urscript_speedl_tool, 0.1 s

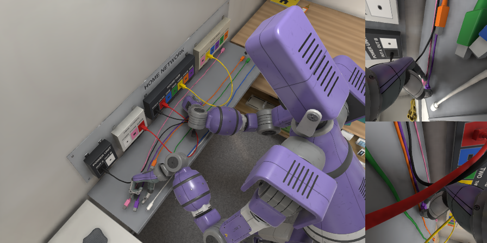R 34 1063 822, 48 66 58, -77 0 64, 8, tips 15 30 125, 15 63 125, 6 43 75, -10 40 66. L -203 1065 383, -31 65 -69, 91 0 -41, 15, tips 15 -27 124, 14 -70 126, 6 -43 74, -10 -40 66. Base. Camera 1077, -3 82 57, 100 3 0

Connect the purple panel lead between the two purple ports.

speedl(in_tool([0.000, 0.000, 0.000, 0.00, 0.00, 0.00]), a=5) # right
rq_move(232) # right
set_thumb([0.000, 0.000, 0.000]) # right
set_index([0.000, 0.000, 0.000]) # right
set_middle([0.000, 0.000, 0.000]) # right
set_ring([0.000, 0.000, 0.000]) # right
speedl(in_tool([-0.024, 0.006, 0.022, 0.00, 0.00, 0.00]), a=5) # left
rq_move(220) # left
set_thumb([0.000, 0.000, 0.000]) # left
set_index([0.006, 0.013, -0.003]) # left
set_middle([0.000, 0.000, 0.000]) # left
set_ring([0.000, 0.000, 0.000]) # left
set_base([0.000, 0.000, 0.00])
